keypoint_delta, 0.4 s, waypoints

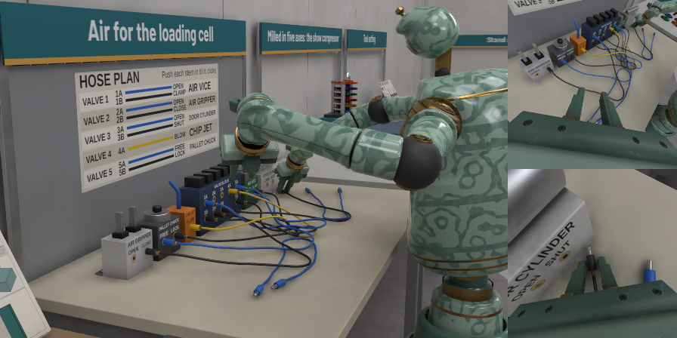R 104 515 2178, -29 82 49, 86 0 50, 24. L -26 267 1286, -16 65 75, 98 0 21, 28. Base. Camera 532, 0 20 98, 100 0 0

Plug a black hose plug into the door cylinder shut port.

R500499500503500503495500497 L501500500498500500498500499 B500500500
